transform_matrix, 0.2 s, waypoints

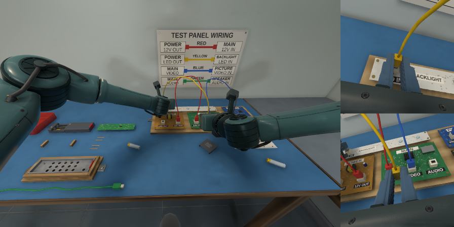R 503 -149 903, 89 3 -46, 3 -100 0, 12. L 685 37 860, 89 1 -46, 2 -100 1, 12. Base. Head 0 34. Camera 118 0 1183, 83 0 -56, 0 -100 0
right matrix: 0.455 0.031 0.890 0.503 0.017 -1.000 0.027 -0.149 0.890 0.003 -0.455 0.903; gripper: 0.012
left matrix: 0.461 0.020 0.887 0.685 0.016 -1.000 0.014 0.037 0.888 0.008 -0.461 0.860; gripper: 0.012
base: 0.000 0.000 0.000
head: -0.001 0.600

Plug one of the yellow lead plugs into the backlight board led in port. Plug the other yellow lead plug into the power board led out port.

right gripper: 0.000
left matrix: 0.460 0.021 0.888 0.686 0.016 -1.000 0.015 0.037 0.888 0.007 -0.460 0.848; gripper: 0.000
